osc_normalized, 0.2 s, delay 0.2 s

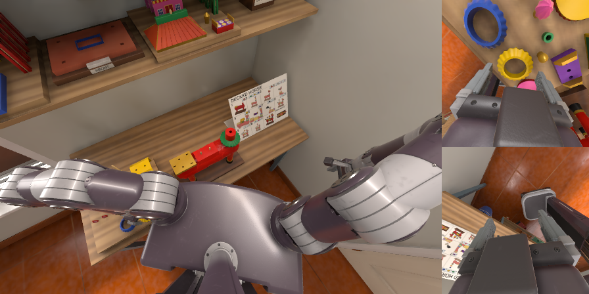R 256 -392 324, 0 -1 -100, -100 3 0, 94. L 35 409 78, 0 1 -100, 100 -7 0, 94. Base. Camera 2 12 976, 45 8 -89, 17 -99 0

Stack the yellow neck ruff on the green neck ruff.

[0.000, 0.000, 0.000, 0.000, 0.000, 0.000, -1.00, 0.001, -0.002, -0.014, 0.000, 0.001, -0.007, -1.00, 0.000, 0.000, 0.000]
